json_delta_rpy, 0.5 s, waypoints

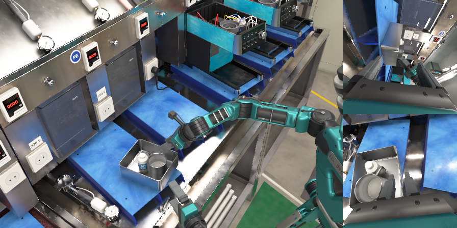R 636 -312 953, 53 -40 -74, -60 -80 0, 28. L 647 -85 938, 33 -94 -3, 1 -3 100, 94. Camera 731 574 1893, -10 -75 -66, -99 16 -4

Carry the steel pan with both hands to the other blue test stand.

{"right": {"position": {"x": 0.0, "y": 0.5, "z": -50.4}}, "left": {"position": {"x": -0.1, "y": 0.0, "z": -43.1}}}
